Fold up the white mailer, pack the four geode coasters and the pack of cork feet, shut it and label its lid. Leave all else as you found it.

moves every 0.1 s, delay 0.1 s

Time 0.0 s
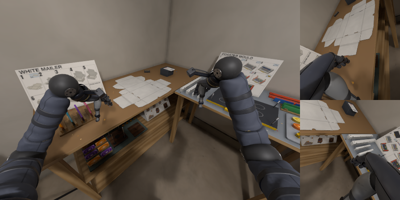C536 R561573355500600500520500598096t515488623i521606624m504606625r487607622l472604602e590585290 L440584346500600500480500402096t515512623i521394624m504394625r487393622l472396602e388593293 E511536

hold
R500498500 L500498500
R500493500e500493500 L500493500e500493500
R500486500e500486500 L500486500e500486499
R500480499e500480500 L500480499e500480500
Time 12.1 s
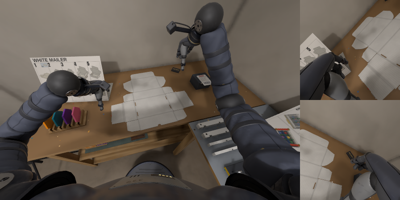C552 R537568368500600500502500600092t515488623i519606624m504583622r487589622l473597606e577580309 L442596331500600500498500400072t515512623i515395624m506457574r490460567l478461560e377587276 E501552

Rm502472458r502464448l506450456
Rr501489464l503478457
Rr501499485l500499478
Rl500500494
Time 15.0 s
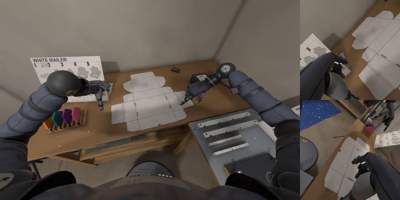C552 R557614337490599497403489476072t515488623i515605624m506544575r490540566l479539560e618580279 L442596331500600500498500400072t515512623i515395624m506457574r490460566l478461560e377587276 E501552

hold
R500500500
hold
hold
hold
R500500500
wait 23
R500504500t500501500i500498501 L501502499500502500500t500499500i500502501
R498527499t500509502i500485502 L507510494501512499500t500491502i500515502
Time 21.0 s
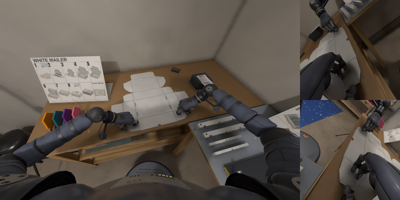C552 R552644335489599497404488476021t517521608i517570607m506544574r490540566l478539560e613591276 L468644314512599503404512475021t518479608i517429607m506457574r490460566l479461560e378599258 E501552

R490476497 L509475502501500498500t499497498
R485474496499499504500t500505498 L514473503502500495500
R481475495498499507500t500506497 L519474504502500493500t499495497
R476479494496500510500 L523478506502501490500t499495498
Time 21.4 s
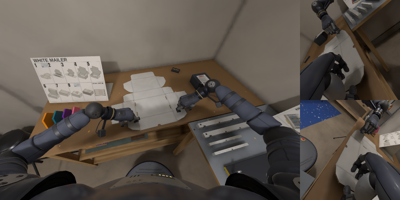C552 R549633335485599496404484476022t517520607i517570607m506544574r490540566l478539560e614589277 L472633315516599505405517475022t517480607i517429607m506457574r490460566l479461560e378598261 E501552

R474484493496500513500t500506498 L526483507503501487500t500495498
R472490493496500515500 L527489508503500485500
R471495492495500516500t500503501 L528495508504500484500t500497501
R472501492495500516500t500500502 L527501508504500484500t500499502
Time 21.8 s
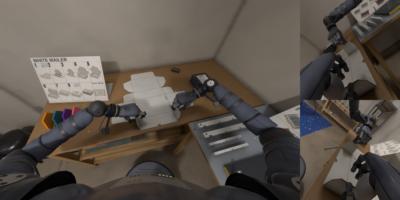C552 R537626332466594492409465477015t517527604i517570607m506544574r490540566l478539560e612591277 L484626318534594508409535477016t517474604i517429607m506457574r490460566l479461560e382602263 E501552

R474507493496500516500e489517497 L526506507504500484500t500501502
R478513494496500514500t500497502 L522513506504499487500t500503502
R481517495497500511500t500497501 L519517505503499490500
R482519495t500497501 L518519504502500494500t500503501
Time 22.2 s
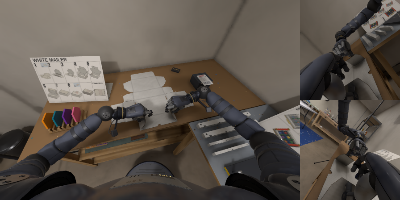C552 R525630328446583486420444480016t517526606i517570607m506544574r490540566l478539560e606600275 L495630321554583514419556479017t517475606i517429607m506457574r490460566l479461560e391612260 E501552

R483519495t500497501 L517519503
R490518496 L511518502
R497515498 L504515501500500500500
R500509499 L500509500t500501500
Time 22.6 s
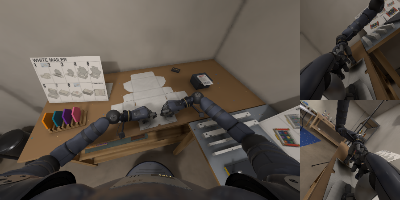C552 R520638327445582486420443480018t517524607i517570607m506544574r490540566l478539560e603604274 L500638322556582514420557480019t517476607i517429607m506457574r490460566l479461560e396615259 E501552

R500501500 L499500499
R501483501500500496500t501498500 L499482500498500504500e496495508
R502465501501500492500 L498465500497500508500e495490518
R502471500502500494500 L498471500499499507500
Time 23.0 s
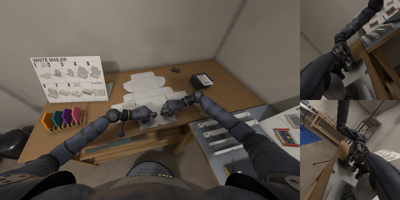C552 R521633327449585486418447480019t517523607i517570607m506544574r490540566l478539560e604603275 L500633322552584513418554479019t516477607i517429607m506457574r490460566l479461560e395615260 E501552

R500489498t500501500 L499489499
L500498500500500500500t500499500
R500500501
hold
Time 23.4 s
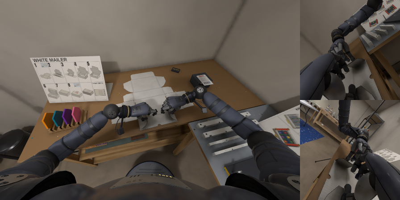C552 R521628327452587488416450479019t517523607i517570607m506544574r490540566l478539560e606599276 L499628322548587513416550478019t516477607i517429607m506457574r490460566l479461560e394613265 E501552

hold
hold
R506480504502500488500 L493480500495501511500
R514463511503499476500 L483464502490502522500
R523476523500498471500 L469477509486502525500
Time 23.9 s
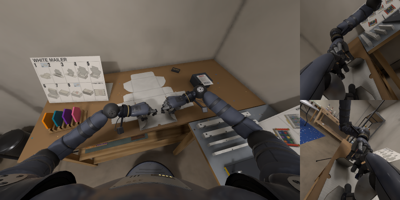C552 R523623329462592489411461478018t517524607i517570607m506544574r490540566l478539560e608592282 L497622322539592508411540477019t516477607i517429607m506457574r490460566l479461560e394608274 E501552

R528504530495497471500 L460503512482502523500
R525518528493498476500 L463518511482502518500
R518524519492498482500 L474524508484502512500
R510529507492499489500e484499514 L488529502487501506500
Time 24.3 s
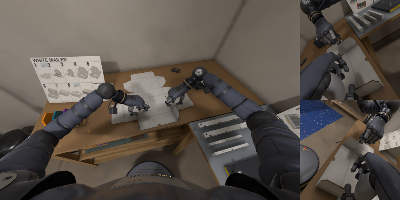C552 R535623338496598483403492476018t517524607i517570607m506544574r490540566l478539560e603585292 L483623325512598487404508475019t516477607i517429607m506457574r490460566l479461560e392600282 E501552

R503532498492499494500 L498531497490501501500
R500534495493500497500 L502533495492500499500
R499532495493500498500 L503532496493500498500
R500520497 L502520497
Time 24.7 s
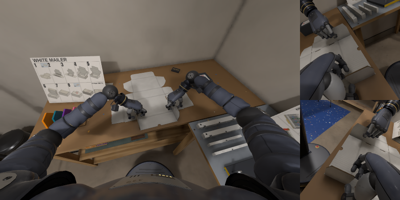C552 R537637339508595470403500475018t517524607i517570607m506544574r490540566l478539560e597587296 L480636324507595471403500475019t516477607i517429607m506457574r490460566l479461560e395603282 E501552

R500507498 L501507499499500500500
R500500499500500500500 L500500500500500500500
hold
L500500500
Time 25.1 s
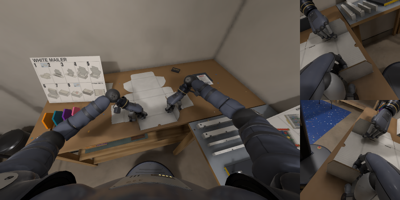C552 R537642338509594467403500475018t517524607i517570607m506544574r490540566l478539560e595589296 L480641323508594467403500476019t516477607i517429607m506457574r490460566l479461560e396605281 E501552

hold
hold
Rt500505500i500495500 Lt501495500i501505500
hold
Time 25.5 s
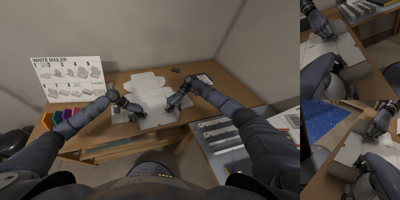C552 R537642338509594467403500475018t517524607i517570607m506544574r490540566l478539560e595589296 L480642323508594467403500476019t517476607i517430607m506457574r490460566l479461560e396605281 E501552

Ri500495500 Li500505500
Ri500495500 Li500505501
Rt500501500i500495500 Lt500499500
Rt500502500i500495500 L500499500t500498500i501505500
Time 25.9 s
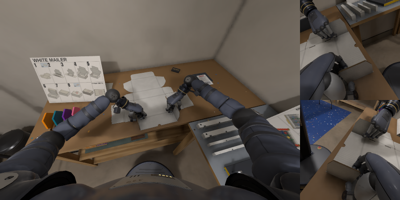C552 R537642338509594467403500475010t517529607i518563608m506544574r490540566l478539560e595589296 L480641323508594467403500476010t517471607i518436608m506457574r490460566l479461560e396605281 E501552

Rt500503500i500495500 Lt500497500i501506500
Rt501504500i501495500 Lt500496500i501506500
Rt501504500i501495500 Lt500496500i500506500
Rt500504500i500495500 Li500506499
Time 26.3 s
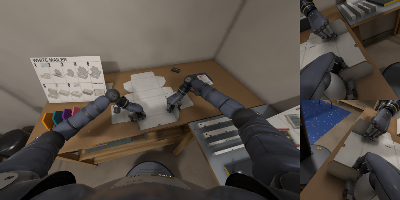C552 R537642338509594467403500475003t518532607i519557608m506544574r490540566l478539560e595589296 L480641323508594467403500476003t517468607i519443609m506457574r490460566l479461560e396605281 E501552

Rt500503500i501495500 Lt500497499i500505499
Rt500503500 Lt500497499
Rt500503499 Lt500497500i500502500
Rt500500499i500499499 Lt500500499i500501499
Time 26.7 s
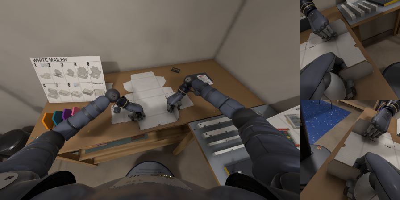C552 R537642338509594467403500475000t518536607i520552608m506544574r490540566l478539560e595589296 L480641323508594467403500476000t517464606i519448608m506457574r490460566l479461560e396605281 E501552

Rt500503497i500495497m500500498r500500498l501501498 Lt501497498i501505497m500500498r500500498l500500498
Rt501507496i501492495m500500497r500500497 Lt501493496i502508495m500500497r500500497l501500497
Rt501508496i502492495m500500497r500500497l501500497 Lt501492496i502508495m500500497
Rt501509496i502491495m500500497r500500497l501500497 Lt501491496i502509495m500500497r500500497l501499497
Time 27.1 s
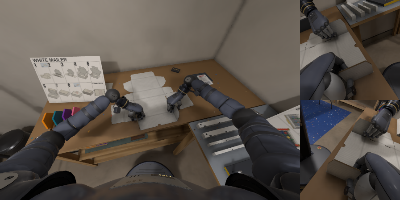C552 R537642338509594467403500475000t518537606i519551607m506544572r490540564l479540558e595589296 L480641323509594467403500476000t518464606i519449607m506457572r490460564l479461558e396605281 E501552

Rm500500497r500500497 Lm500500497r500500497
Rm500500497r500500497l500500498 Lm500500497l500500498
Ri502491494m500500497r500500497l500500498 Lm500500497r500500497l500500498
hold
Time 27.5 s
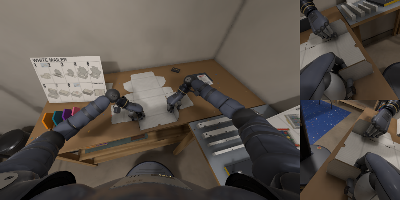C552 R537642338508594467403500475000t518537606i519551608m507544568r490540560l479539555e595589296 L480641323509594467403500476000t518463606i519449608m506456568r491460561l479460555e396605281 E501552

Rm500500497r500501497l500501498 Lm500500497r500500497l500499498
R500500497500502500500 L498501500500502500500
R498500490500506500500m500500497l500501498 L495500502500506500500
R497499485500508500500r499501499 L492500503500508501500m500499498r499499499l500499499
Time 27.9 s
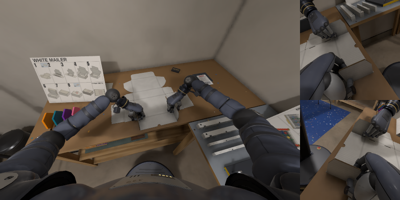C552 R537642337508594466403500478000t518537606i519551608m507544565r491541557l479540553e595589295 L480641323508594467402500478000t518463606i519449608m507456565r491460558l479460552e396605281 E501552

R497499484500509500500 L492500503500509501500
R496499484500510500500m500501499r499501499l500501499 L492499503500509500500
R496499484500510500500 L492499503500509500500i502509494m500499499r500499499l500499499
R497499487500508500500 L494499502500508500500
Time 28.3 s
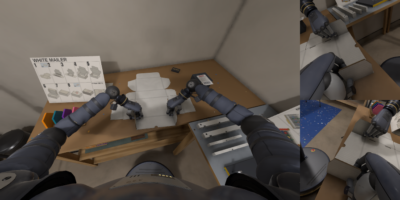C552 R534641329503594466400500493000t518537606i519551608m507545563r490542556l478542551e603591287 L476641325503594466400500493000t518463606i519449608m507455563r490459557l478458551e398603284 E501552

hold
Lr500498499
hold
hold
Rt500504498i501495497 Lt500496498i501505497r500501500
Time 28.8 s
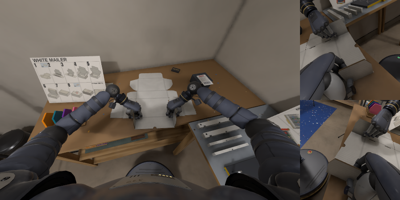C552 R534641328501594466400500496000t518537606i519551608m507545563r490542556l478542551e605592286 L475641325501594466400500496000t518463606i519449608m507455563r490457556l478458551e398602285 E501552

Rt500499500i500499500 Lt501500500i500501500
Rt500498500i500501500 Lt500502500i500499500
Rt500497500i500503500 Lt500503500i500497500
Rt500496501i499504500 Lt500504500i500496500
Rt500493501i499511500m500499503r500499502l500499501 Lt500507501i499489500m500501503r500501502l500501501
